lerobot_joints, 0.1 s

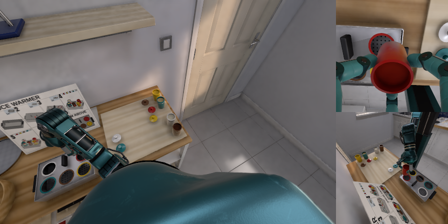R joints -29 34 103 21 -101 158, 483 269 1029, 0 0 -100, -46 -89 0, 49, tips 0 -33 152, 29 17 152, -28 16 152. Torso joints 722. Base. Camera 95 -32 1606, 52 -26 -82, -45 -89 0
{"j1.pos": -29.1, "j2.pos": 33.8, "j3.pos": 103.2, "j4.pos": 21.1, "j5.pos": -101.0, "j6.pos": 157.6, "grip.pos": 33, "thumb_x.pos": 0.0, "thumb_y.pos": -32.6, "thumb_z.pos": 152.1, "index_x.pos": 28.8, "index_y.pos": 16.6, "index_z.pos": 152.0, "middle_x.pos": -27.9, "middle_y.pos": 16.1, "middle_z.pos": 151.8, "t1.pos": 722.0, "forward.pos": 0.0, "left.pos": 0.0, "turn_left.pos": 0.0}

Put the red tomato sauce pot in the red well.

{"j1.pos": -31.7, "j2.pos": 34.4, "j3.pos": 100.6, "j4.pos": 19.9, "j5.pos": -98.3, "j6.pos": 158.3, "grip.pos": 23, "thumb_x.pos": 0.0, "thumb_y.pos": -3.9, "thumb_z.pos": 139.6, "index_x.pos": -4.7, "index_y.pos": -3.5, "index_z.pos": 132.7, "middle_x.pos": 4.1, "middle_y.pos": -2.9, "middle_z.pos": 132.8, "t1.pos": 722.1, "forward.pos": 0.0, "left.pos": 0.0, "turn_left.pos": 0.0}
